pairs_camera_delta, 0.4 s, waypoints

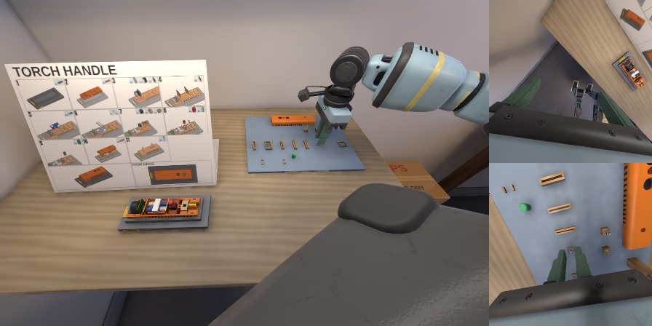R 239 -79 569, 0 67 75, -3 -74 67, 18. L -416 83 121, 0 67 74, 83 -42 38, 110. Base. Head -34 48. Camera 411, 0 -67 -74

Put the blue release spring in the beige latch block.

R: position x=+0 y=+6 z=+6 | base forward=+0 left=+0 turn_left=+0.0
